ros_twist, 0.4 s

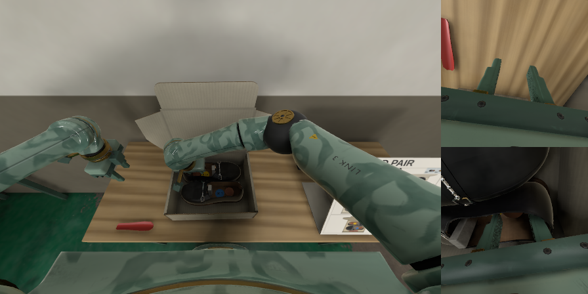R 422 104 822, 23 -9 -97, 2 100 -9, 41. L 379 351 901, 1 0 -100, 100 2 1, 42. Base. Head 0 53. Camera 136 0 1377, 60 0 -80, 0 -100 0

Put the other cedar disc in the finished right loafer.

right_twist: {linear: {x: -0.004, y: -0.001, z: 0.025}, angular: {x: 0.00, y: 0.00, z: 0.00}}
right_gripper: {position: 0.041}
left_twist: {linear: {x: 0.000, y: 0.000, z: 0.000}, angular: {x: 0.00, y: 0.00, z: 0.00}}
left_gripper: {position: 0.042}
cmd_vel: {linear: {x: 0.000, y: 0.000}, angular: {z: 0.000}}
head: {pan: 0.00, tilt: 0.00}
